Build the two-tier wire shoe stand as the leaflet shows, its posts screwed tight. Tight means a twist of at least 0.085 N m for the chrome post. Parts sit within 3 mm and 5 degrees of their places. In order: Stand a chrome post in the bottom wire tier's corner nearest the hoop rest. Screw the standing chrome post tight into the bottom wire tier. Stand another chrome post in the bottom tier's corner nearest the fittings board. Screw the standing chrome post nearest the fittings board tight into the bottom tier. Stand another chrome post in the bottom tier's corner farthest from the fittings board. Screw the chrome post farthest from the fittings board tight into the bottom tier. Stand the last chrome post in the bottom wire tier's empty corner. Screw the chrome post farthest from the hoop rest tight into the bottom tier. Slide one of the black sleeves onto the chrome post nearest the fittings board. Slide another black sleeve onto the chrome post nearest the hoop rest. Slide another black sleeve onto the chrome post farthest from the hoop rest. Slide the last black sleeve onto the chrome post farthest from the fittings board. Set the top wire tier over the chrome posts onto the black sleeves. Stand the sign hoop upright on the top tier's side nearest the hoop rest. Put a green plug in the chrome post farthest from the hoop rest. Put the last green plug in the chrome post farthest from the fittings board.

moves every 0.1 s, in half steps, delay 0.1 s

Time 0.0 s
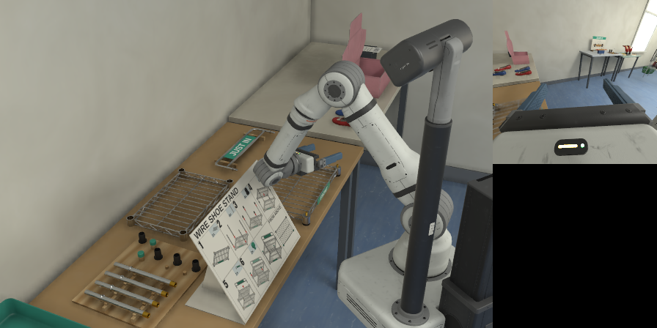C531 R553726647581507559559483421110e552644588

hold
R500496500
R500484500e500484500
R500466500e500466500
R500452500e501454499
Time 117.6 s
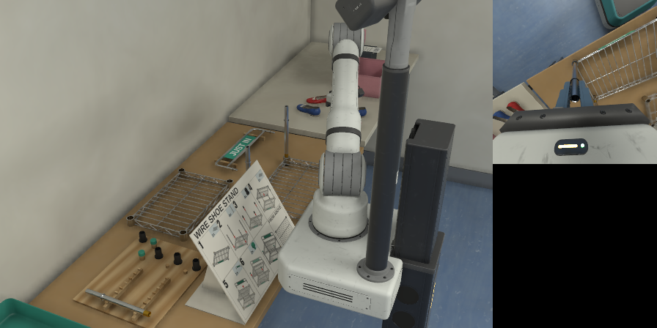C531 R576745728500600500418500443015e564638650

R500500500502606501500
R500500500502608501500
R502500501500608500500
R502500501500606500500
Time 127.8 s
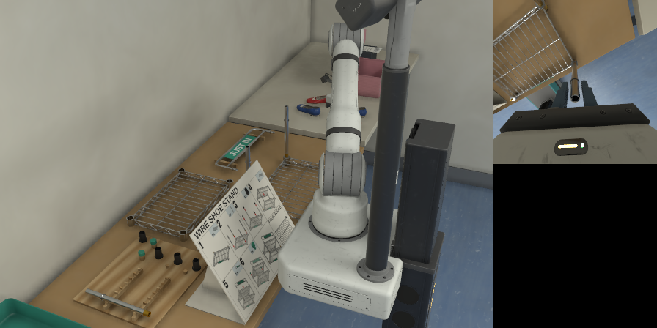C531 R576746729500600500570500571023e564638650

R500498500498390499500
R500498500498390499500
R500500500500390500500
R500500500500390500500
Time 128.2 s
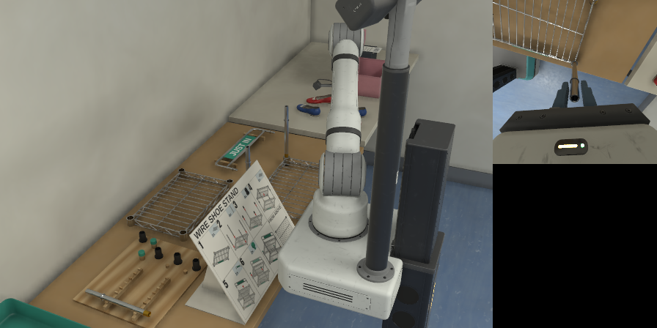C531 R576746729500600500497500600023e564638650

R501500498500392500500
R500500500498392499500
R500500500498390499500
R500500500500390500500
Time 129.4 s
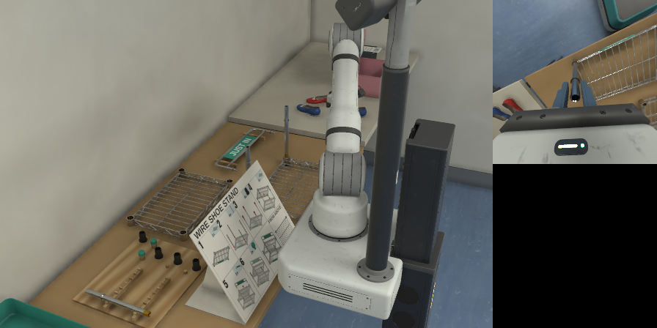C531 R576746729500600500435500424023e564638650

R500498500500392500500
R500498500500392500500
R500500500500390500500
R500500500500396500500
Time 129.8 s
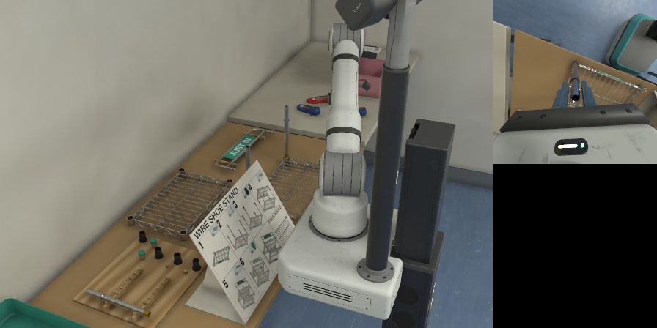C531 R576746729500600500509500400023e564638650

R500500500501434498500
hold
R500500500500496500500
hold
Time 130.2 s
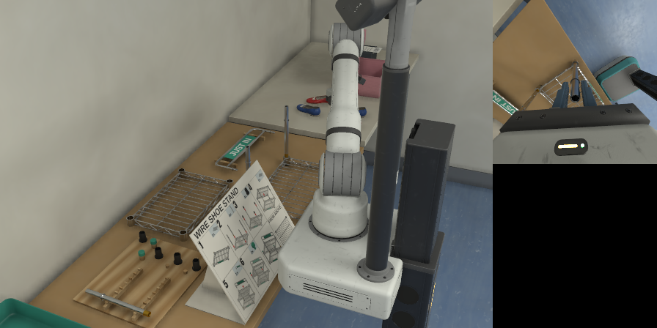C531 R576746729500600501556500417023e564638650

hold
R500500500500504500486
R498500499500514500500
R500500500500550500500
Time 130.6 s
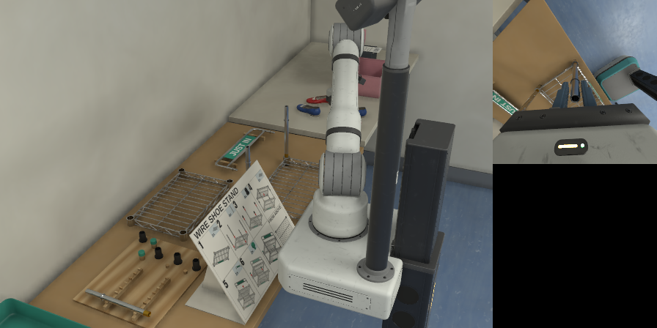C531 R576746729500600500555500417023e564638650

R500500500500586500500
R500500500500604500500
R500500500502608501500
R500500500502610501494
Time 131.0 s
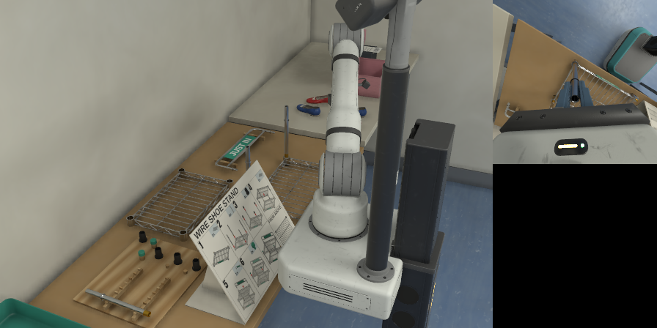C531 R576746729500600500505500400015e564638650

R499500502500610500500
R499500502500610500500
R500500500502610501500
R500500500502608501500
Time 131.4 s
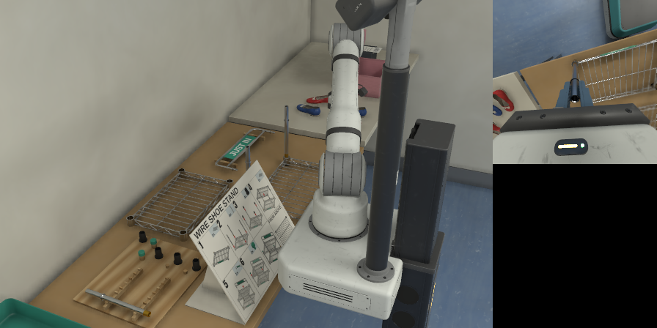C531 R576746728500600500432500427015e564638650

R500500500502608501500
R500500503500610500500
R502500501500610500500
R500500500501608498500
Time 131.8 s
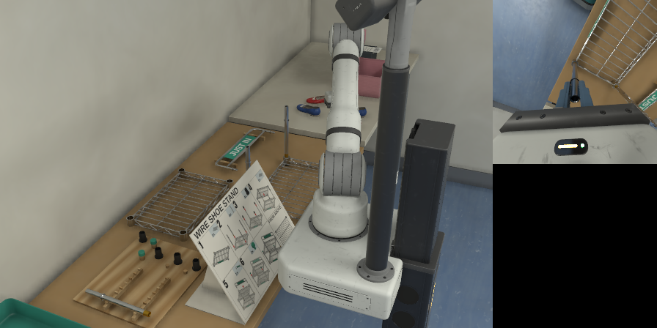C531 R576746729500600500400500497015e564638650

R502500501501608498500
R502500501500610500500
R502500501500610500500
R502500501500610500500
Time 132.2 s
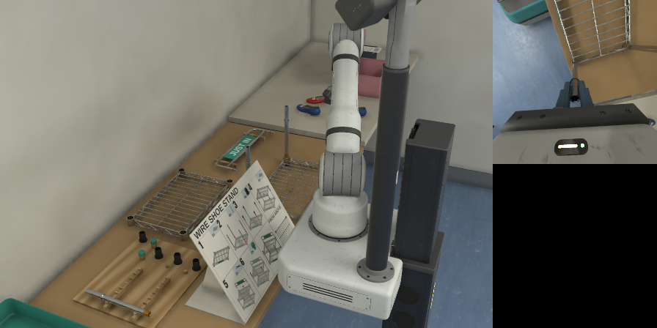C531 R576746729500600500428500570015e564638650

R502500501500608500500
R502500501500608500500
R500500500502606501500
R500500500501586498500
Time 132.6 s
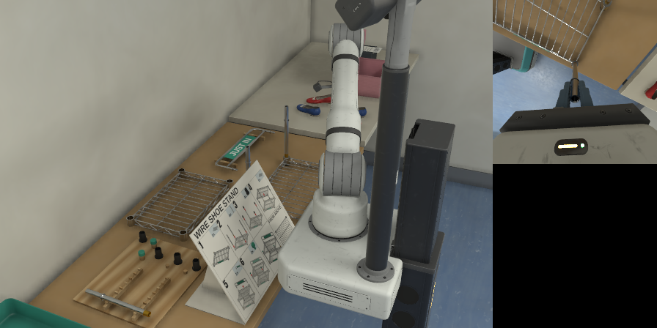C531 R576746729500600500500500600015e564638650

R502500501500560500500
R502500501500530500500
R500500500501510498500
hold
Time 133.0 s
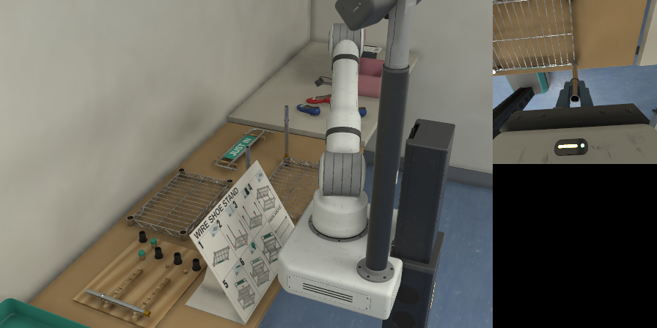C531 R576746729500600500544500590015e564638650

hold
R502500501500508500500
R502500501500520500500
R500500500500532500500
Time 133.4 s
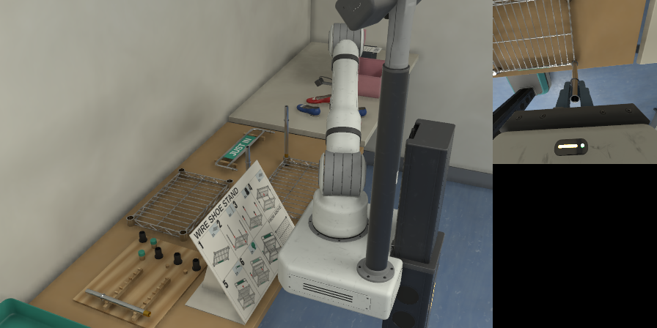C531 R576746729500600500547500588015e564638650

R500500500501540498500
R500500500501528498500
R502500501502512501500
hold
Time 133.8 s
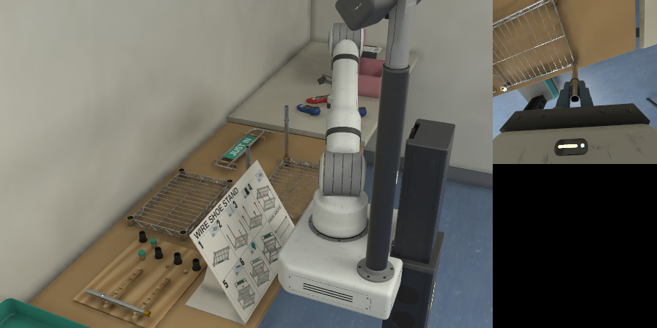C531 R576746729500600500565500576016e564638650

hold
R500500500501502498500
R500500500501508498500
R502500501500524500500
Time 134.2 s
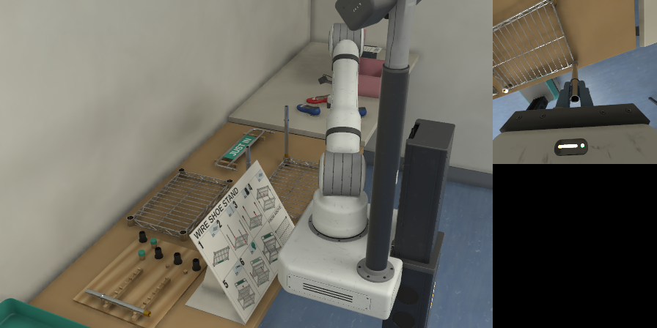C531 R576746729500600500567500575016e564638650

R502500501500536500500
R500500500501528498500
hold
hold
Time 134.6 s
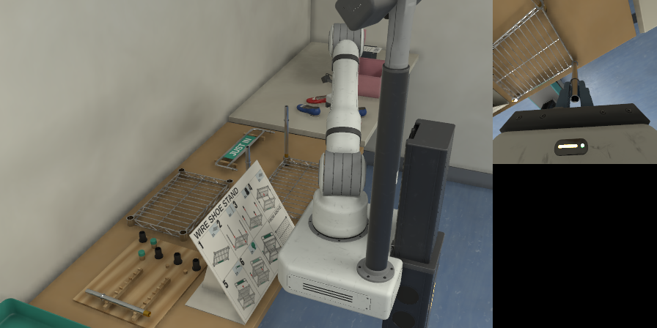C531 R576746729500600500579500561016e564638650

hold
R500500500500514500500
R500500500500530500500
R502500501500542500500
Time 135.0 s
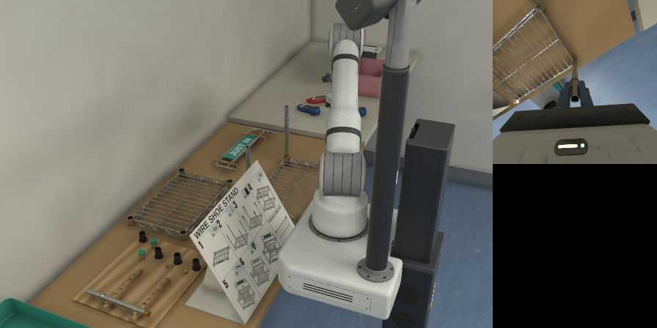C531 R576746729500600500582500557016e564638650

R500500500501544498500
R500500500503528500500
hold
R500500500500502500500
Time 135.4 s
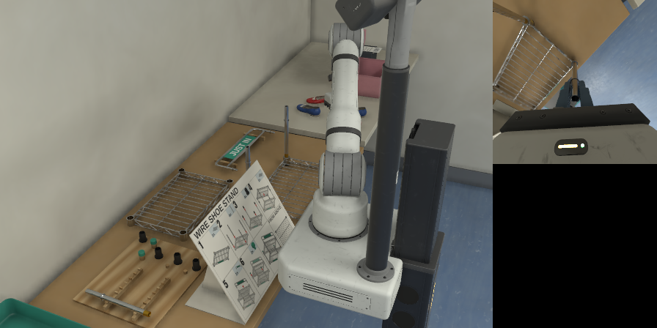C531 R576746729500600500594500534015e564638650

hold
hold
R500500500500508500500
R500500500500518500500
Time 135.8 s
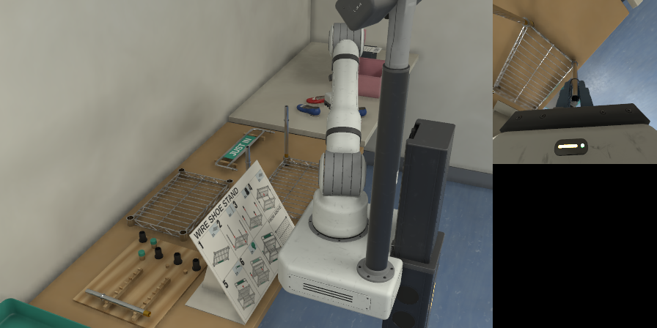C531 R576746729500600500594500533015e564638650

R500500500500532500500
R500500500500540500500
R500500500500528500500
hold
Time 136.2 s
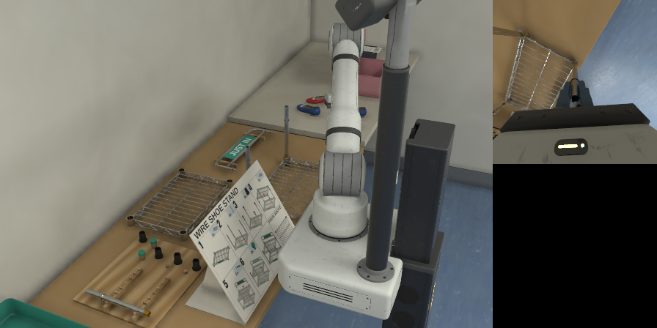C531 R576746729500600500599500511016e564638650

hold
R500500500500498500510
R500500500500490500508
R500500500500460500500
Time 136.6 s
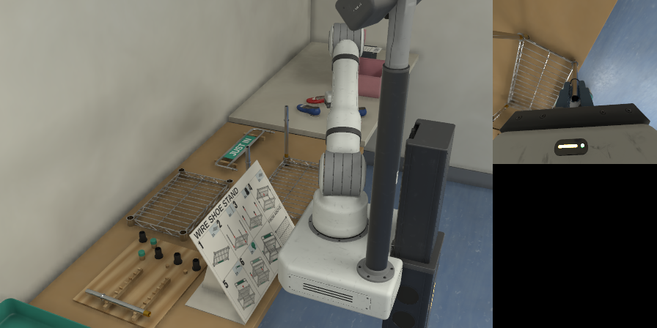C531 R576746729500600500599500511021e564638650

R500498500500430500500
R500498500500414500500
R500498500500412500500
R500500500500412500500
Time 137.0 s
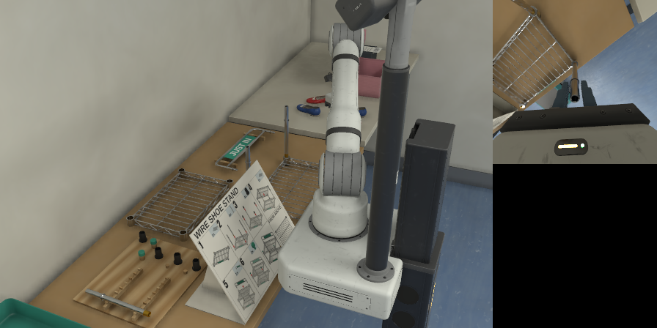C531 R576746729500600500582500558024e564638650

R500500500501418498500
R500500500501448498500
R500500500500480500500
hold
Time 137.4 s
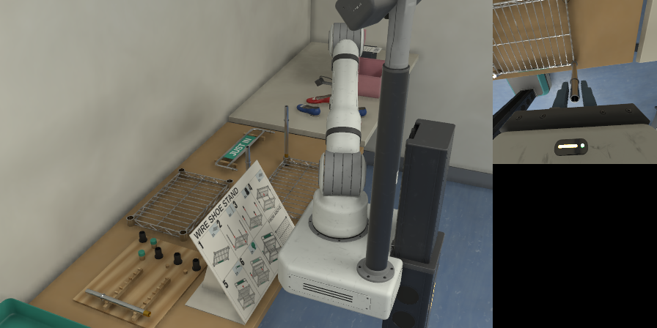C531 R576746729500600501547499588024e564638650

hold
R501500498500504500486
R501500498500510500500
R500498500500522500500
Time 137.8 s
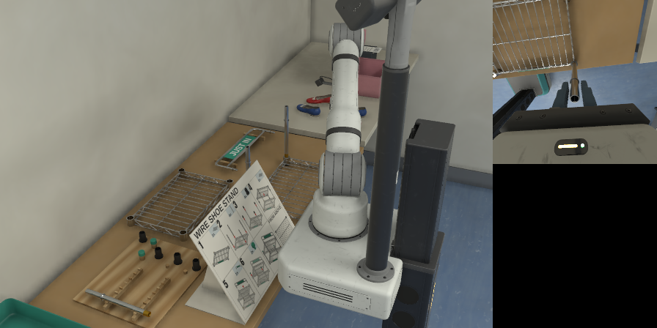C531 R576746729500600500548500588024e564638650

R500498500500530500500
R499498502500524500500
hold
R500498500500502500494
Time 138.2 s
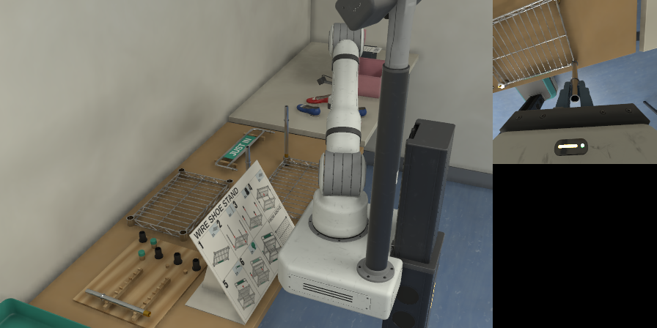C531 R576746729500600500562500579015e564638650

hold
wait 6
R500496500500526500500
R500496500500552500500
R500498500501560498500
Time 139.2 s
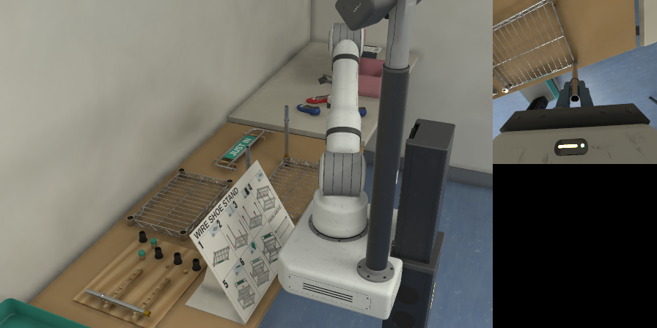C531 R576746729500600500571500571016e564638650

R500498500501550498500
R500498500500530500500
hold
R500498500
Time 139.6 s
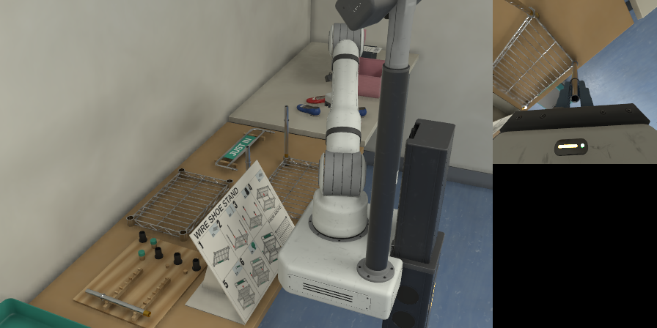C531 R576746729500600500588500547016e564638650

hold
R500498500501504498500
R500498500503524500500
R500498500502546501500
R500498500500554500500
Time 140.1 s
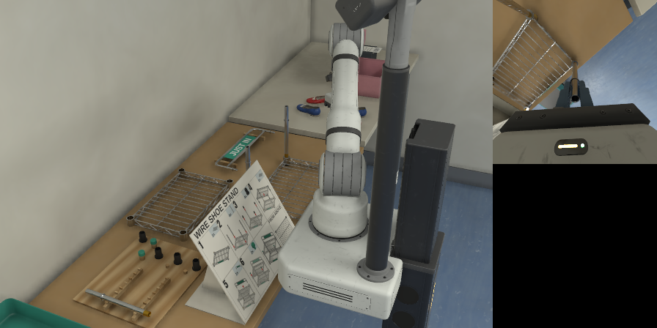C531 R576746729500600500591500541016e564638650

R500498500500548500500
R500498500500530500500
hold
hold
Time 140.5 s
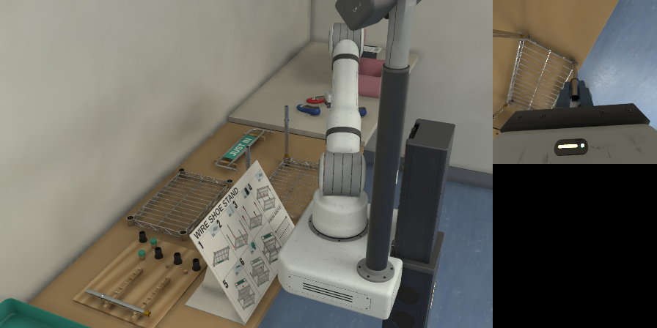C531 R576746729500600500600500510016e564638650

hold
R500498500500496500510
R500498500500488500508
R500498500500460500500
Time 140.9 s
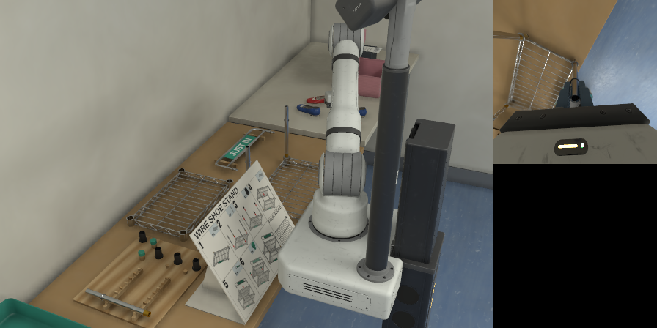C531 R576746729500600500599500511017e564638650

R501500498500430500500
R500500500500414500500
R500500500500412500500
R500500500500412500500
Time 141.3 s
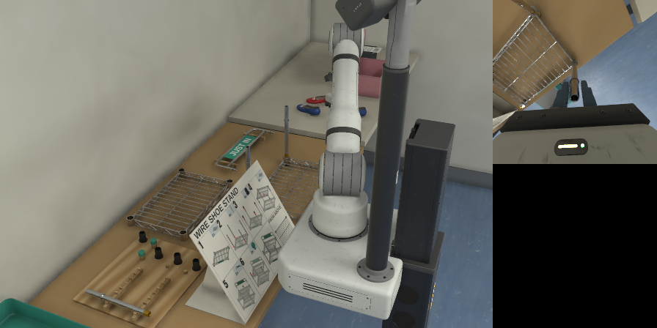C531 R576746729499600500582500558024e564638650

R500500500500418500500
R500500500500448500500
hold
hold
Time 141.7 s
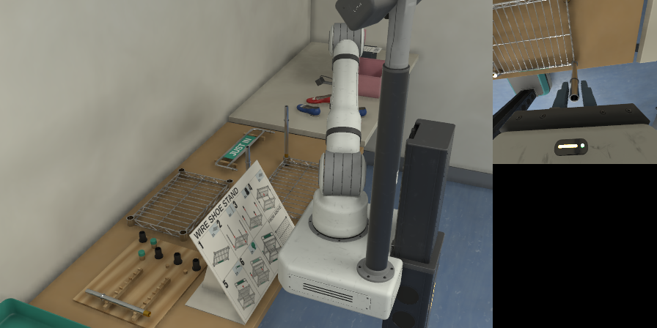C531 R576746729499600500547500588024e564638650

R500500500500500500500
hold
R500500500501500498476
R500500500500504500500
R498498499500506500500
R501500498500508500500
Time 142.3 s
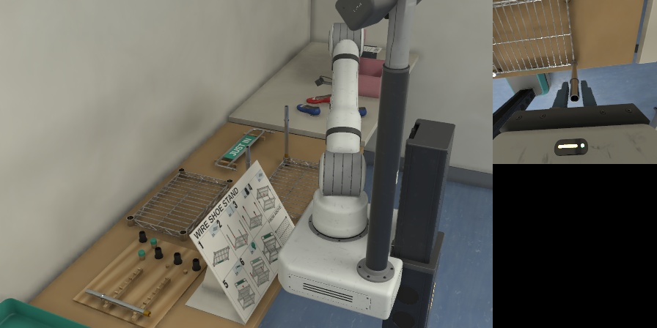C531 R576746729500600500547500588019e564638650

R500500500500512500500
R500500500500526500500
R502500501500538500500
R503500500501528498500
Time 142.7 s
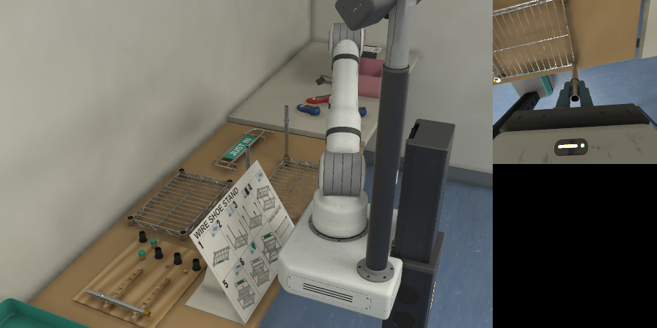C531 R575746729500600500556500583015e564638650

R500500500501512498500
R500500500
hold
hold
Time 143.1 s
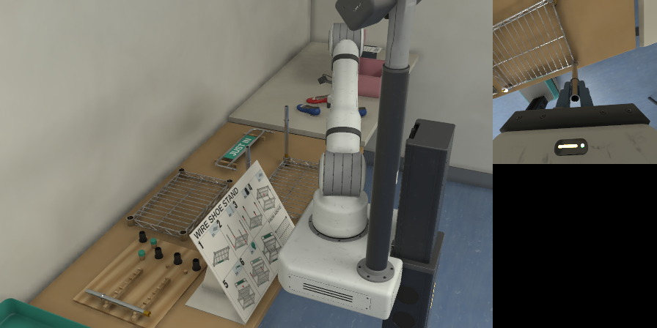C531 R576746729500600500566500575015e564638650

hold
hold
R502502501
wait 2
R500502500500520500500
R500502500500534500500
R500502500500526500500
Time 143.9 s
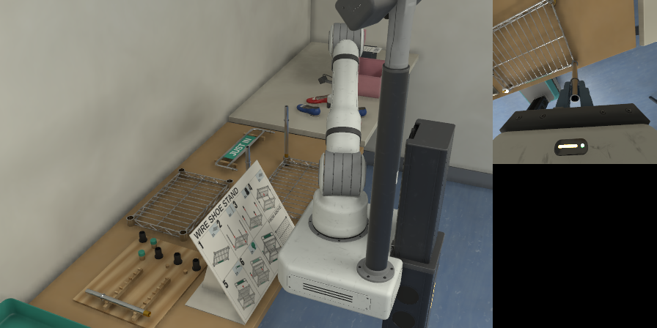C531 R576746729500600500570500572016e564638650

hold
R502502501501504498500
hold
hold
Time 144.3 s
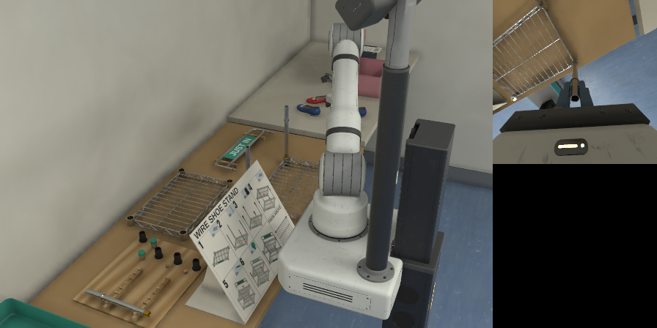C531 R576746729500600500577500563016e564638650

R500502500500522500500
R500502500502542501500
R500502500502534501500
hold
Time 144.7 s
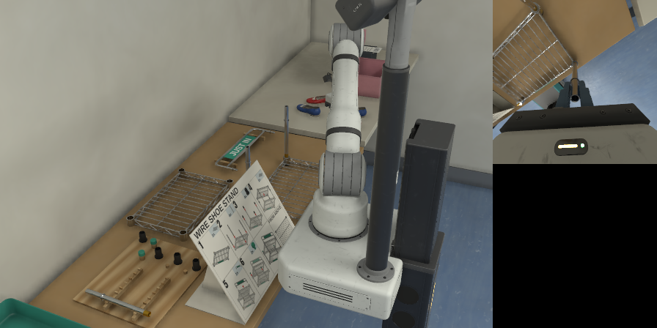C531 R576746729500600500586500551016e564638650

hold
R500502500500500500516
hold
hold
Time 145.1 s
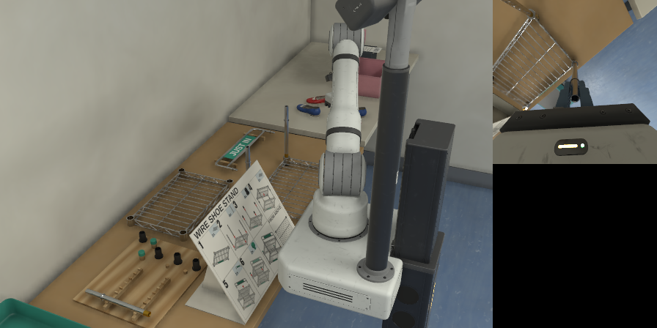C531 R576746729499600500589500546018e564638650

R500498500
R501494498
R500472500
R498446499
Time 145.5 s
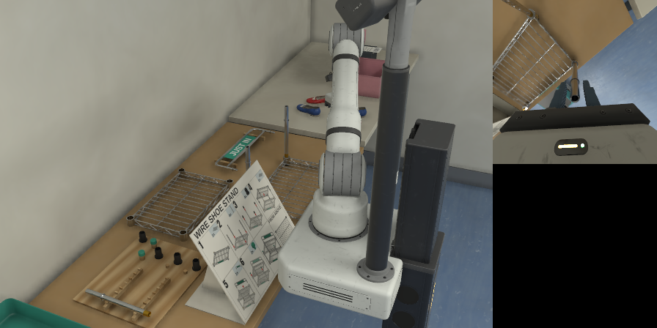C531 R576746729499600500589500546031e564638650

R491420492498496499500
R478412479494490501500
R449434458490478502500
R423468436486468507500
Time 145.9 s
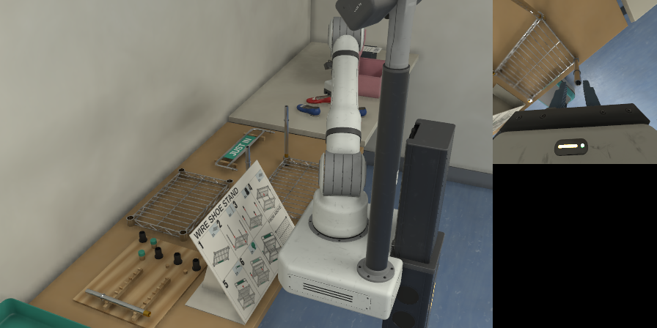C531 R574731727499600499587501549031e562631644

R410486424484462507500
R411488423484460507500
R411488423484458507500
R411488423485458508500
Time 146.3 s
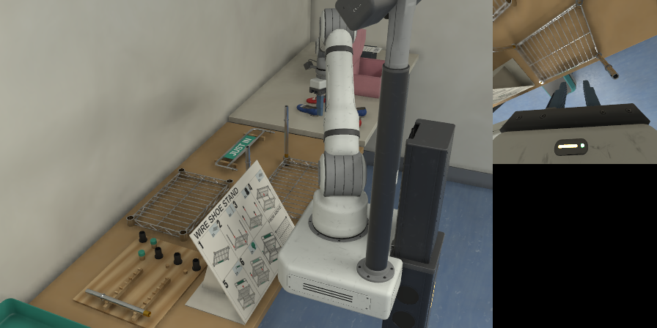C531 R556726712497599488571511569031e555623637

R411488423485458508500
R414488422485456508500
R414490422485456508500
R412492421487456510500
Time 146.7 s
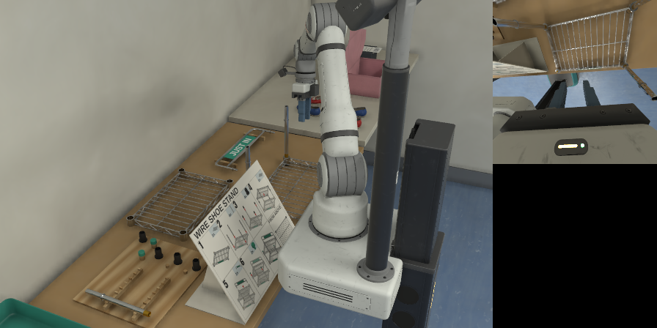C531 R538723695497597477545522586031e547617629

R412496421485454511500
R415500421484452510500
R418504421482452509500
R418506421482452509500
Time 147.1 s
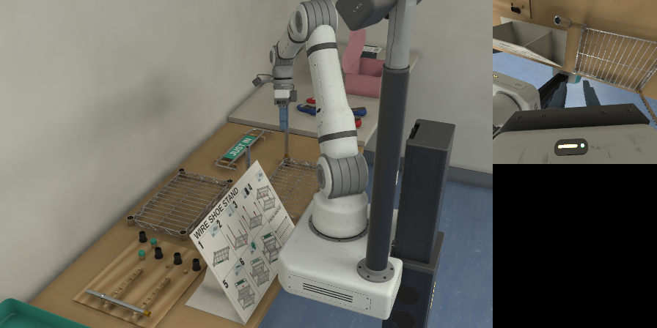C531 R519722679501594466513533593031e538614623

R419508419481452510500
R419512419481452510500
R422516419479452509500
R425520419479450509500
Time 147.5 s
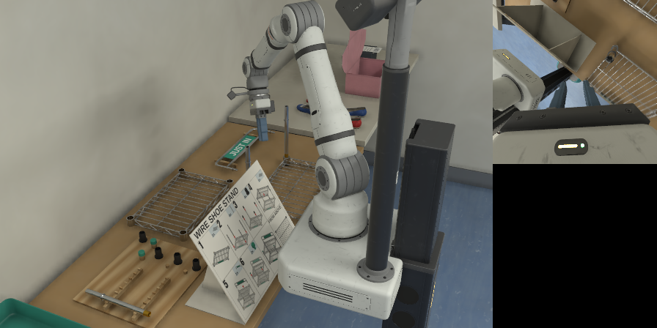C531 R502724661509589456477545586031e529614620

R426522420479450509500
R426524420478452508500
R429528420478452508500
R431532421478452508500
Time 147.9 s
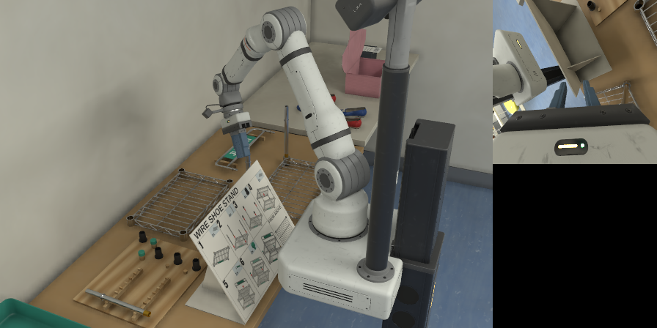C531 R486729644522583448446554565031e516618618

R431534421478454508500
R431536421479454506500
R431538421479454506500
R433536421478456508500
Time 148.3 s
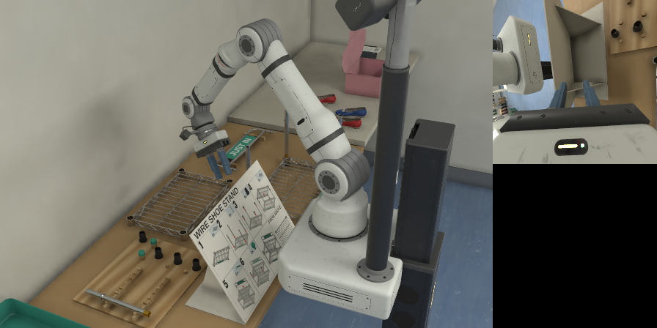C531 R471736627537576446426559533031e500625615

R432536422479456509500
R431536424479456509500
R431538424478458510500
R431538424480460512500
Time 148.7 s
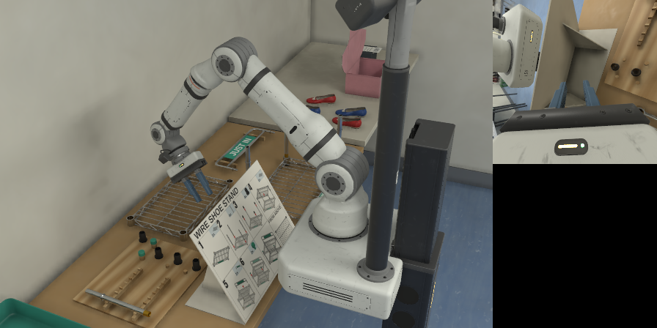C531 R457744610551570450418557497031e484635608

R431538424481460513500
R429538423481462513500
R428540424480462515500
R428540424480462515500
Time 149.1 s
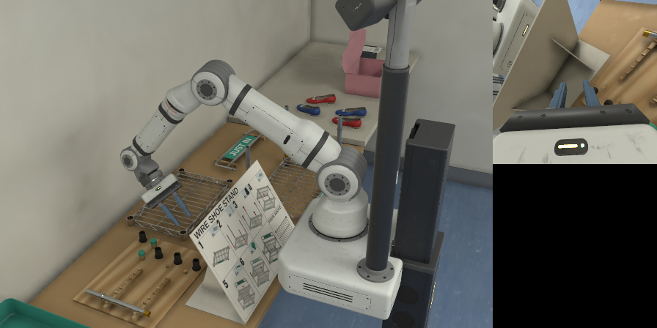C531 R442752593559568456419547465031e471646598

R428538424482464516500
R428540424480464517500
R428540424479466519500
R426540423480466520500
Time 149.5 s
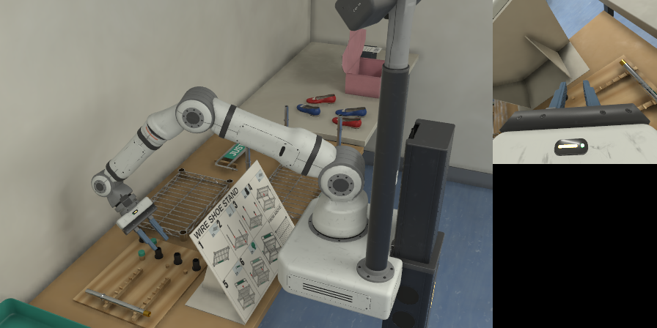C531 R427761577563569464429532437031e461660586

R426540423482466521500
R425542424481466523500
R432550432482470521500
R445558444485476518500
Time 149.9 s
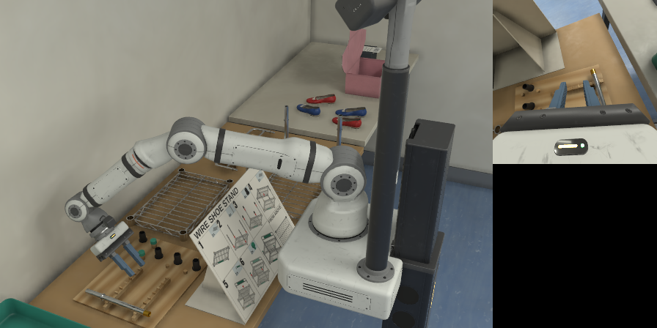C531 R411770560561573469445512418031e455676575

R467558467490486512500
R486550488
R497530500
hold
